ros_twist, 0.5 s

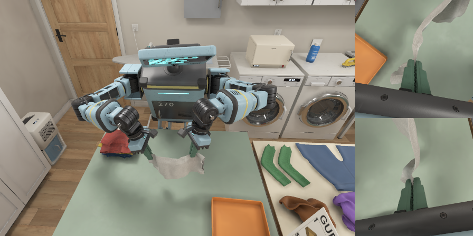R 533 -68 220, 4 33 -94, 100 -10 1, 2. L 532 108 247, 9 -18 -98, -91 -42 -1, 2. Base. Camera 1082 93 869, -78 -6 -62, -7 100 -1

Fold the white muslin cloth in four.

right_twist: {linear: {x: -0.003, y: 0.000, z: 0.017}, angular: {x: -0.15, y: 0.01, z: 0.14}}
right_gripper: {position: 0.000}
left_twist: {linear: {x: -0.001, y: 0.004, z: -0.028}, angular: {x: 0.00, y: 0.00, z: -0.63}}
left_gripper: {position: 0.001}
cmd_vel: {linear: {x: 0.000, y: 0.000}, angular: {z: 0.000}}
